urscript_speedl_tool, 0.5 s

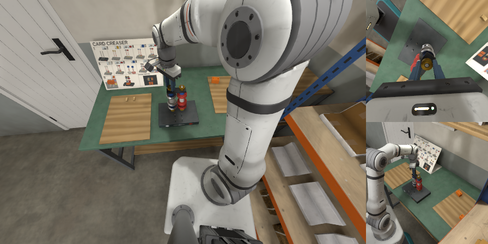R -63 423 470, 0 100 -1, -72 0 69, 29. Base. Camera 646, 0 85 53, 100 0 0

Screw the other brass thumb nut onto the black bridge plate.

speedl(in_tool([0.000, 0.002, 0.001, -0.01, 0.00, 2.08]), a=5)
rq_move(255)
set_base([0.000, 0.000, 0.000])
